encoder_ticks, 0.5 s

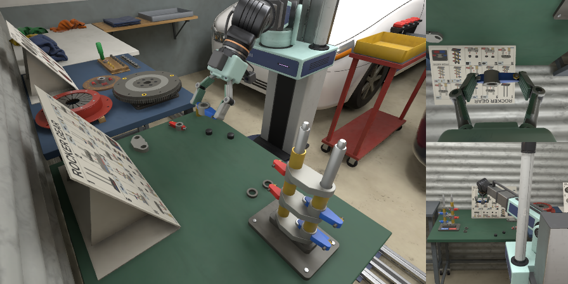R joints -32 98 97 97 -19 -67 33, 733 350 983, 60 2 -80, -4 100 -1, 78. Torso joints 586. Camera 1031 759 1264, -49 -63 -60, -78 62 -2
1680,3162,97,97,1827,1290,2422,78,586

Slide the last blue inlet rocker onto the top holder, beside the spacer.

1577,3217,137,137,1773,1200,2515,68,586
